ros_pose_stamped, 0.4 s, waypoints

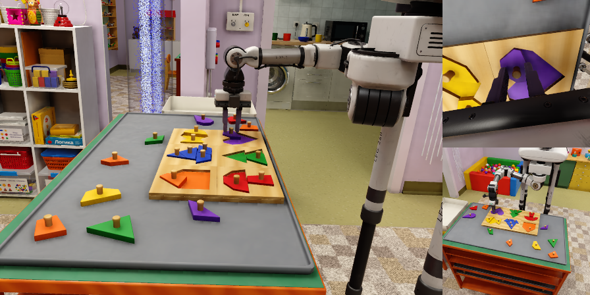R 533 -351 48, 0 0 -100, -99 -10 0, 28. Base. Camera 590 780 388, -2 -94 -34, -100 1 4
pose: {position: {x: 0.5333, y: -0.3513, z: 0.0479}, orientation: {x: -0.742, y: 0.670, z: 0.001, w: 0.000}}
gripper: {position: 0.0279}
base: {forward: 0.0000, left: 0.0000, turn_left: 0.000}

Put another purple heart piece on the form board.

pose: {position: {x: 0.5539, y: -0.3983, z: 0.0792}, orientation: {x: -0.860, y: 0.511, z: 0.000, w: 0.000}}
base: {forward: 0.0001, left: -0.0002, turn_left: 0.000}
